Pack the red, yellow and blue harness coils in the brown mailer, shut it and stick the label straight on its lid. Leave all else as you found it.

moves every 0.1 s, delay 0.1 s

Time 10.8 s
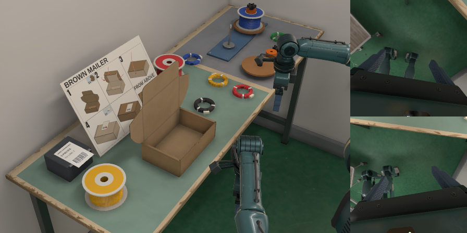C539 R597730556500600499524501597110e671688552 L554747456500600500523500597110e553703382

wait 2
R501501501500501500500
R502502503499502501500
R503504505499503502500
R504506507498504502500
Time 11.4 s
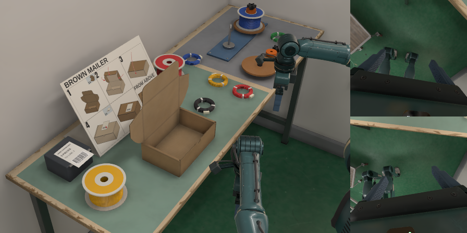C539 R598731557499600498527502596110e672689552 L554747456500600500523500597110e553703382

R504508508497504502500e507510502
R504510509497505502500
R504512508497505503500
R503514508496506503500
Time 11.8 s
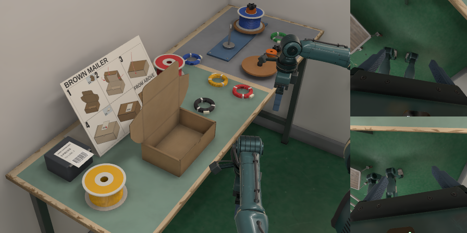C539 R599735561496600494533507594110e675694553 L554747456500600500523500597110e553703382

R500516507496506503500e505521505
R497518505496505503500e502524506
R494520502495504503500e499526506
R491520499495503503500e495527506
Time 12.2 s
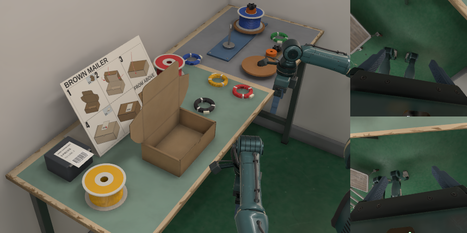C539 R599742563490599488540515591110e677704555 L554747456500600500523500597110e553703382

R486520496496502503500e492526506
R482518493496501502500e487523506
R478517491497500502500e483522505
R475515488498499502500e480521504
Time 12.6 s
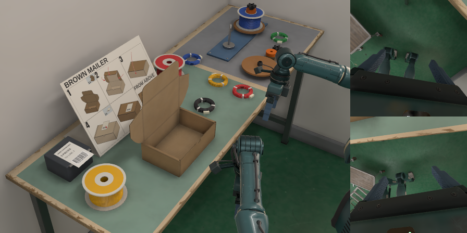C539 R592750561486597482541522588110e673715558 L554747456500600500523500597110e553703382

R473512485499498502500e477516504 Le501499500
R471508484500497502500e475511504
R468503482502496502500e471508503
R469501482503496501500e472503502
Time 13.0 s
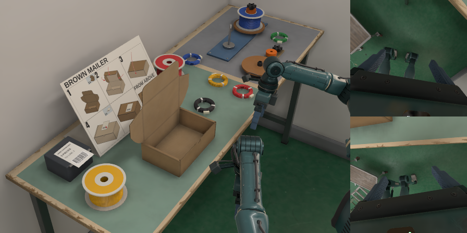C539 R580755554484597481537524590110e663722560 L554747456500600499523500597110e553703382

R472498483505496501500e473497501
R474495484506496502500e474494500
R475493484506495502500e475493499
R477491487506496502500e476492498
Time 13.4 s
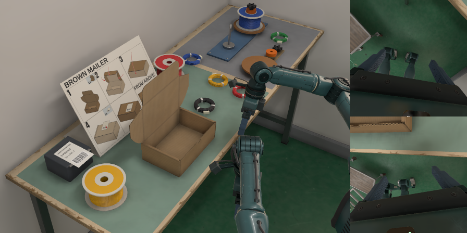C539 R568754547483598488531517594110e651722560 L554747456500600500523500597110e553703382

R480490489507497502500e480489497 Le500499499
R483490490507498501500e484488497
R485489492507498501500e483488496
R488491494506498501500e489489497
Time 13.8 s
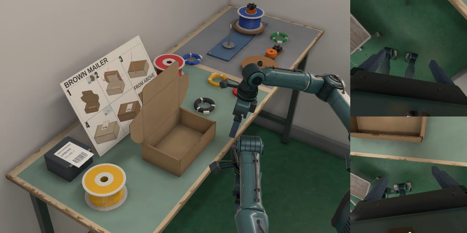C539 R559749542482598497526508596110e641717559 L554747456500600500523500597110e553702382

R491492495505499501500e491490497
R492493496504499501500e494493498
R495495498503499501500e495494498
R497498499
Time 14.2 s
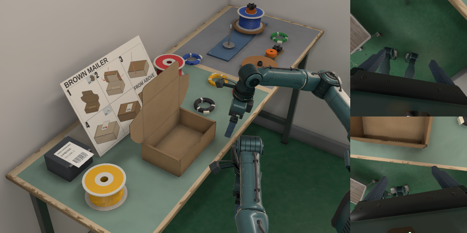C539 R555746540480598504524501597110e636713557 L554747456500600500523500597110e553702382

hold
R500500500
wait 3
B500499500
B500497500
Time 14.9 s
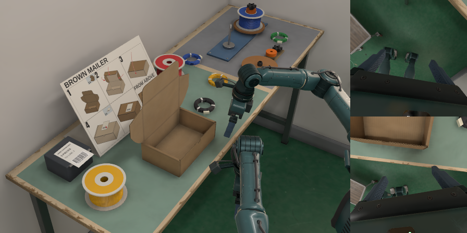C539 R555746540480598505524500597110e636712557 L554747456500600500523500597110e553702382

B500495501
B500493501
B500491501
B500489501
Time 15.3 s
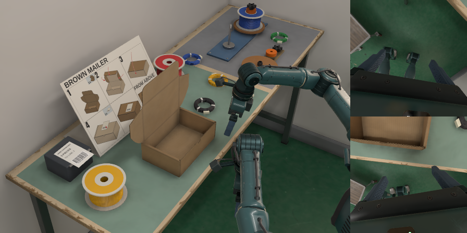C539 R555746542480598505524500597110e636712559 L555747458500600500523500597110e553702384

B500487502
B500485502
B500483502
B500482503
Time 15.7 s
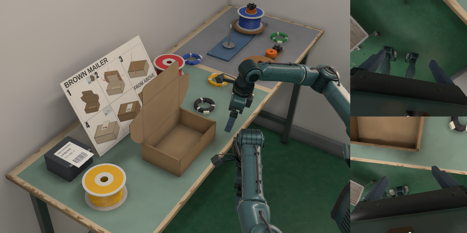C539 R556746547480598504523500597110e637712564 L556747463500600500523500597110e555702389

B500480503
B500478503
B501476503
B501475503
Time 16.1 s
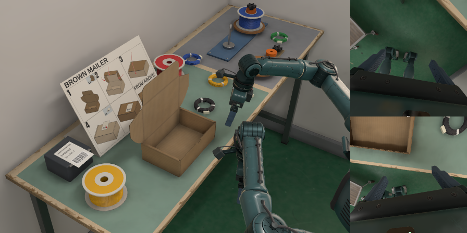C539 R557746556480598504522500597110e638712573 L558747471500600500522500598110e557702396

B500473503
B500471504
B500470504
B500469504
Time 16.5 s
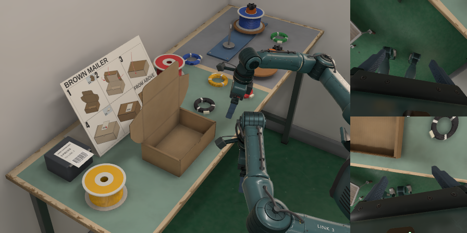C539 R558746566480598504521500598110e639712584 L560747482500600500521500598110e560702407

B500468504
B501467505
B501465505
B500464505
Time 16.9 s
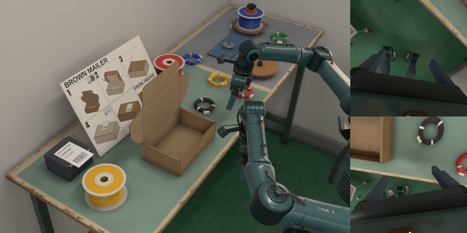C539 R559745579480598504520500598110e640712598 L563747495500600500519500598110e564702419

B500464504
B500463505
B501462505
B501462505
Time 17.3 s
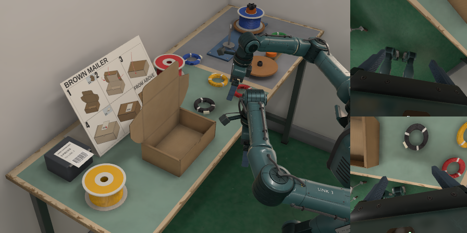C539 R561746593480598504518500598110e641712613 L565747509500600500518500598110e568702434

B500462505
B500461505
B500459505
B501460505
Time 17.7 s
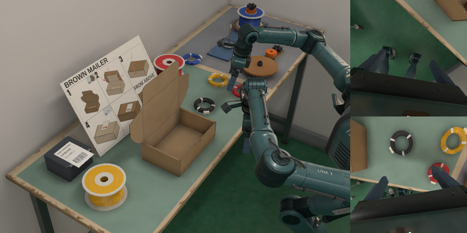C539 R562745609480598503517500599110e642712630 L568747525500600500516500599110e571702449

B501460506
B500460506
B500460505
B500460505
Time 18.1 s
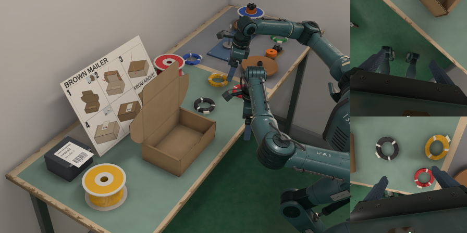C539 R563746625480598503515500599110e643712647 L570747541500600500515500599110e575702465

B501460505
B501461505
B500462505
B500462505
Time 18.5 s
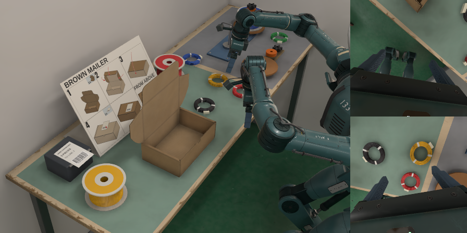C539 R564746640480598502514500599110e643712664 L572747557500600500513500599110e578702481

B500463505
B500463505
B501465505
B501465505
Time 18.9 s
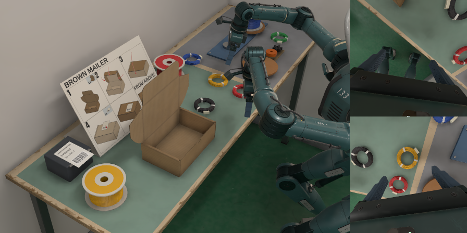C539 R565746655480598502512500599110e643712680 L574747571500600500512500599110e582702496

B500467504
B500468504
B500469504
B500470504
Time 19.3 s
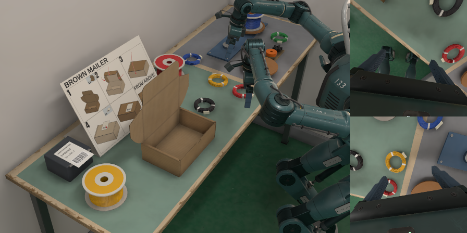C539 R565745668479598502511500599110e643712694 L576747584500600500510500599110e584702510

B500471504
B501473504
B501474503
B500476503
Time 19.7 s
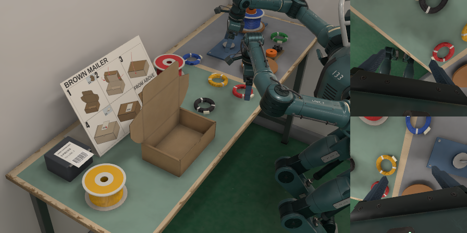C539 R565746679479598502510500600110e643712706 L577747596500600500509500600110e586702521

B500478503
B500480503
B500482502
B500483502
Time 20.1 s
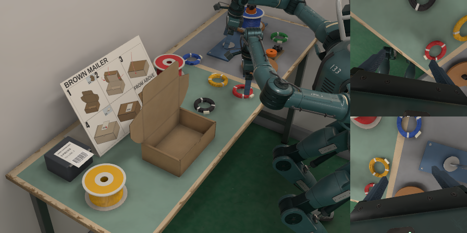C539 R565746687480598501509500600110e643712716 L577747604500600500508500600110e587702530

B500485502
B500487502
B500489502
B500491501
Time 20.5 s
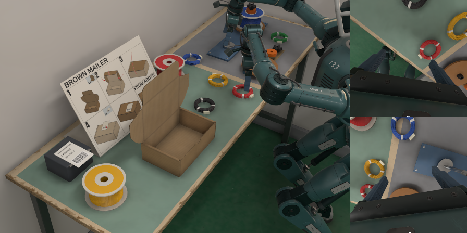C539 R565746693479598501508500600110e643712722 L578747610500600500508500600110e588702536

B500493501
B500495501
hold
hold
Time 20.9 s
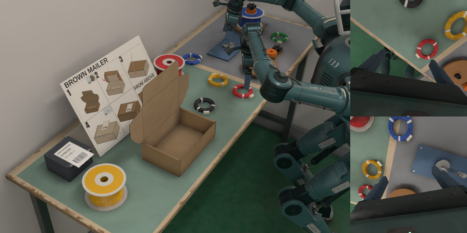C539 R565746695479598501508500600110e642712725 L578747612500600500507500600110e589702539

hold
R487505501 L502505508500500501500
R473512502 L504510516500500502500
R462518503 L505516524500500504500
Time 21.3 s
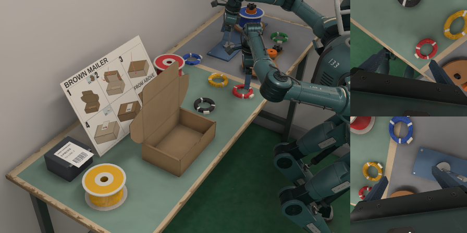C539 R561747696479598501508500600110e641712725 L579749615499600500507500600110e589703540

R455519504 L507518529501500505500
R452521505 L508519531501500505500
R454521505 L507518528501500504500
R462516503501499501500 L505514522501500503500
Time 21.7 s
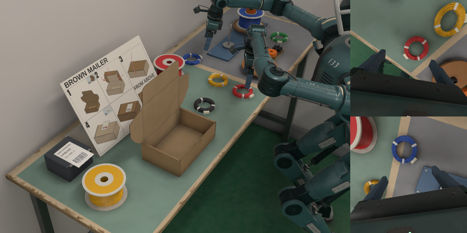C539 R542756697480598501508501600110e627714717 L582757627493600500507500600110e589705551

R473511502e480500481 L504510516501500502500
R486506501 L502505508
R495501501 L501501502500500501500
hold
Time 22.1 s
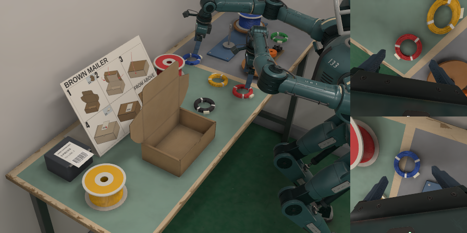C539 R532760698480598501507500600110e618715708 L583760633490599501507500600110e590707557

hold
R497511498 L498511500
R494523497 L496522500e498510499
R493530497 L495528500e498512500
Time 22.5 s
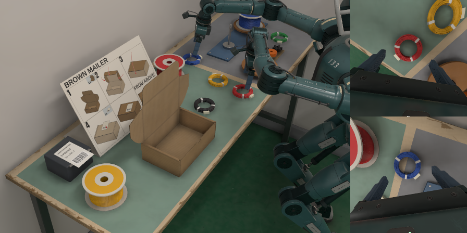C539 R531763698479598502507500600110e617716708 L583763633489599501507500600110e589708557

R493528498 L495527500e499511501
R494525499 L497524500
R495521500 L498520500
R497511500 L499511500
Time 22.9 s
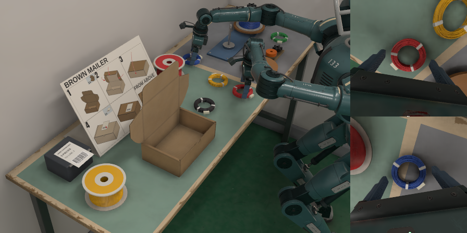C539 R528775697479598502507500600110e615721706 L581775633489599501507500600110e589713558

R500504500 L499503500
hold
R500500501500500500460 L500500500500500500460
hold
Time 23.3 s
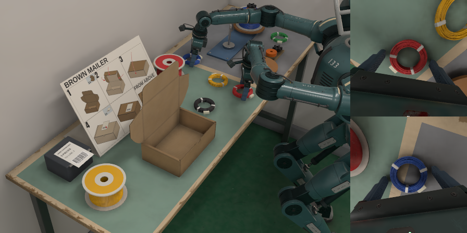C539 R528777697479598502507500600109e614722705 L581776633489599501507500600110e589715558

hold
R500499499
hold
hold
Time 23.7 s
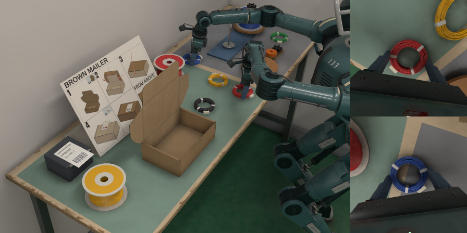C539 R528777697479598501507500600087e614722705 L581776633489599501507500600086e589715558

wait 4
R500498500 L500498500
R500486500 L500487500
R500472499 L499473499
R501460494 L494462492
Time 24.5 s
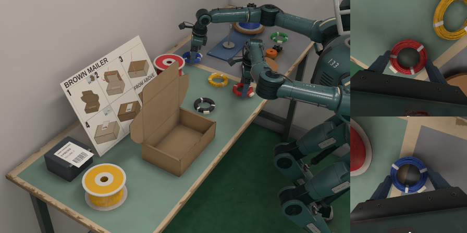C539 R528773697479598501507500600087e614721705 L581773633489599501507500600085e589714558

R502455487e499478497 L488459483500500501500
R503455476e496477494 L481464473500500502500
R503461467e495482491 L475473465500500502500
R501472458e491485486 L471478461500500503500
